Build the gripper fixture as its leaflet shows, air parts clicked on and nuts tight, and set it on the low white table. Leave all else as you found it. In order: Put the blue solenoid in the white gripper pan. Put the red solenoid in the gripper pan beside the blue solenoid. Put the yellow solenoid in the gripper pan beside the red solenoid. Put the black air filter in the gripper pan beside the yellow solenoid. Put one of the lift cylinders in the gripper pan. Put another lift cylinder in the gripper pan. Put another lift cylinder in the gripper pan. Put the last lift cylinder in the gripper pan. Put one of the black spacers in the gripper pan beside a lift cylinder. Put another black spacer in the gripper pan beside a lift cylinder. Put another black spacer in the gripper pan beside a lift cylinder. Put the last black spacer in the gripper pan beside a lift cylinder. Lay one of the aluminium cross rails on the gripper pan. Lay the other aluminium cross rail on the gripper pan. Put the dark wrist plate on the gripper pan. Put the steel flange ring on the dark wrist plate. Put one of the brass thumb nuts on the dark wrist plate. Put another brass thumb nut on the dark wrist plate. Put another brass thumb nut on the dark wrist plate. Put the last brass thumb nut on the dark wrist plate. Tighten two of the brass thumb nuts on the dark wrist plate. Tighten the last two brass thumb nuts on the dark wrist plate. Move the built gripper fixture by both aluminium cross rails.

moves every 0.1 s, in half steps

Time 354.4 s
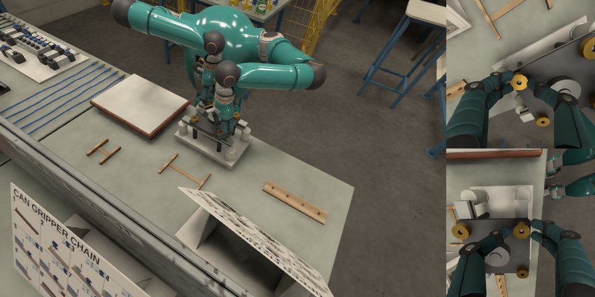C552 R499651427500600500550500587034t500474645i512525647m488525646e427585450 L508652390500600500455500589019t500518644i512481646m488482645e579605412

L499498498500518500500
L499498498500518500500
L497498499500518500500e501494502
L497498499501518502500
L497498499501518502500i500521491m500516493
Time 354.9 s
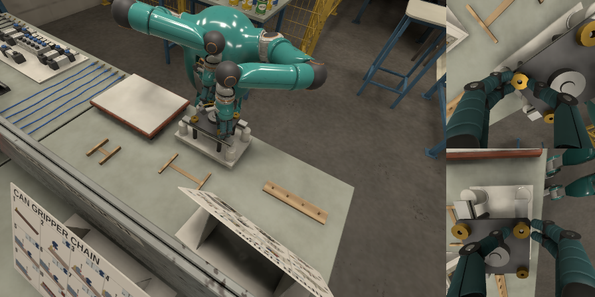C552 R499651427500600500550500587034t500474645i512525647m488525646e427585450 L509652389500600500469500595018t500518644i512481646m488485645e579605412

L496498500500518500500
L496498500500518500500
L495498498500516500500
L495498498500512500500
L496498500500510500500i500523491m500514494
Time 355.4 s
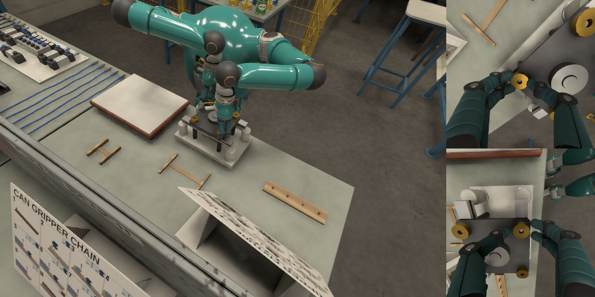C552 R499651427500600500550500587034t500474645i512525647m488525646e427585450 L509652390500600500481500598018t500518644i512481646m488485645e579605412

L496498500499508503500
L495498498499508503500
L495498498500508500500
L495498498500508500500
L495498498500508500500
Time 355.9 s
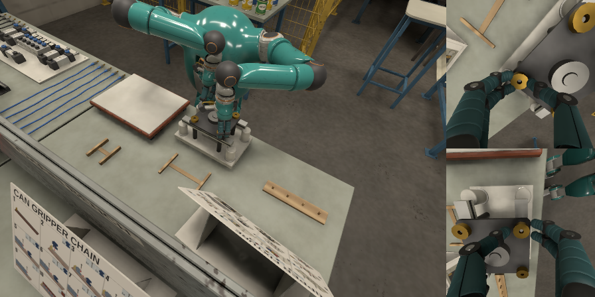C552 R499651427500600500550500587034t500474645i512525647m488525646e427585450 L509652389500600500486500599018t500518644i512481646m488485645e579605412

L495498498500508500500
L495498498501508502500
L495498498501508502500
L495498498498508501500
L495498498498508501500
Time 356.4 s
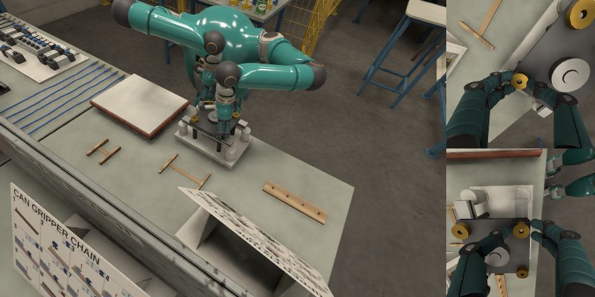C552 R499651427500600500550500587034t500474645i512525647m488525646e427585450 L509652390500600500492500600018t500518644i512481646m488485645e579606412

hold
hold
L499500498500500500500
hold
hold
hold
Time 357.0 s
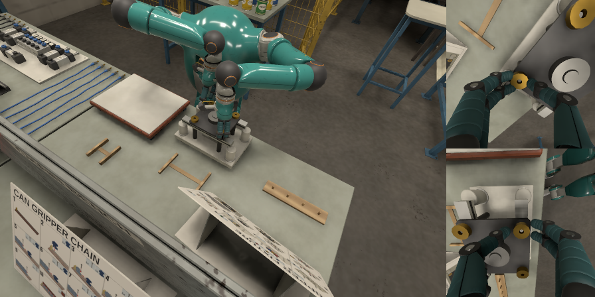C552 R499651427500600500550500587034t500474645i512525647m488525646e427585450 L509652390500600500491500600018t500518644i512481646m488485645e580606412

L500500500500500500500
hold
hold
hold
R500498500t500499500i500501500m500501500 Lt500477489i500522491m500513495
R497482502t500494500i500506500m500506500 Lt500489496i500511497m500506498
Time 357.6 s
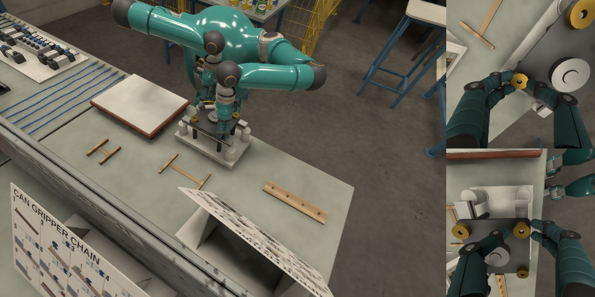C552 R499650428500600500550500587034t500474645i512525647m488525646e427585450 L509652390500600500491500600018t500518644i512481646m488485645e580605412

R490468506500502500500 Lt500501500i500500501m500499500
R475480516i500505500 Lt500502500i500498500m500498500
R462502526501502502500 Lt500503500i500498500m500497500
R468520520501504502500 Lt500503500i500497499m500496500
R485530510 Lt500509501i500491500m500489501
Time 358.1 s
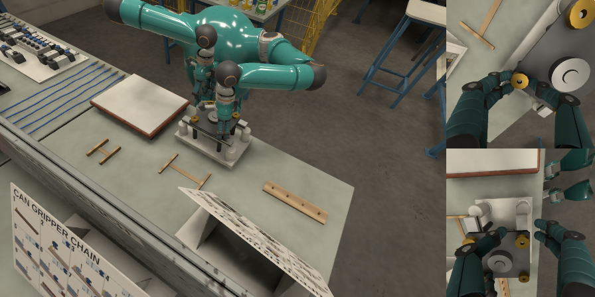C552 R492650432499600500552501585045t500468645i512530647m488531646e421583453 L509652390500600500491500600026t500522644i512477646m488481645e580605412

R497524504 Lt500510501i500489500m500485501
R500514500 L500498500500502500500i500492500m500488501
L497482499500508500500i500497500m500494500
L498466497501516502500m500499500
L512456489501536502500t500501500
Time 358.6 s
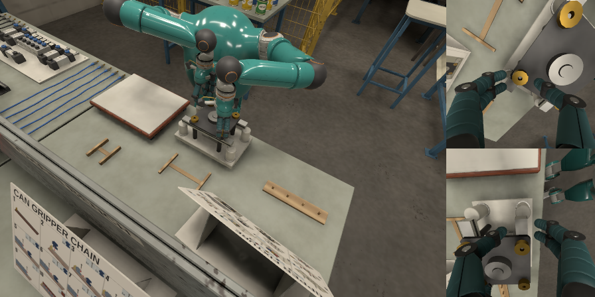C552 R492652432499600500552501585045t500468645i512530647m488531646e420585452 L509647389499600500501500600045t500531645i512469647m488469646e579604412

L528460480500554500500
L530492479500560500500
L524526485500558500500
L514538492500546500500
L505536497500532500500
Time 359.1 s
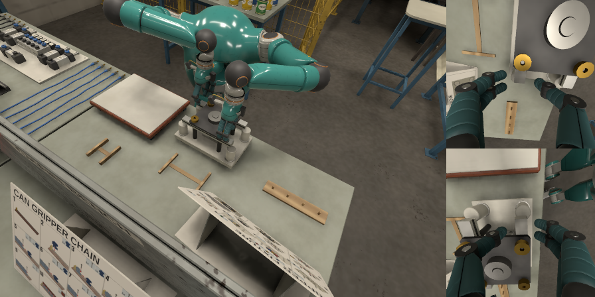C552 R492652432499600500552500585045t500468645i512530647m488531646e420585452 L515649385499600500549500587045t500532645i512469647m488469646e583607413

L500524500500516500500
L500514500
hold
hold
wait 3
R501500497
